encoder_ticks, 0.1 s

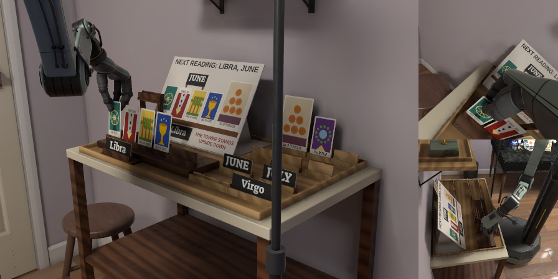R joints -79 28 81 -25 -86 43, 275 619 960, -4 -5 -100, 85 52 -6, 0, tips 19 48 148, 27 64 149, 5 63 148, -16 60 145. Torso joints 747. Base. Camera 93 -927 1272, 30 91 -27, 95 -32 -3
1153,2371,2966,1768,1068,2541,0,19,48,148,27,64,149,5,63,148,-16,60,145,747,0,0,2048

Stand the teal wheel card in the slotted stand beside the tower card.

1160,2353,2990,1780,1080,2545,0,19,56,146,26,60,148,5,63,148,-15,59,144,747,0,0,2048
